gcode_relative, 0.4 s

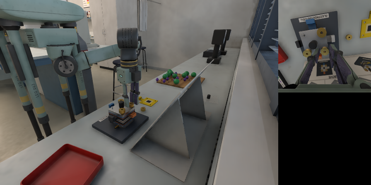R 634 25 113, 0 0 -100, 16 99 0, 30. Base. Camera 953 -372 386, -52 75 -42, 82 57 -1

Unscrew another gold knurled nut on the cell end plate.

G91 G1 X0.0 Y0.0 Z-0.3 A0.1 B0.2 C11.2 S21.5
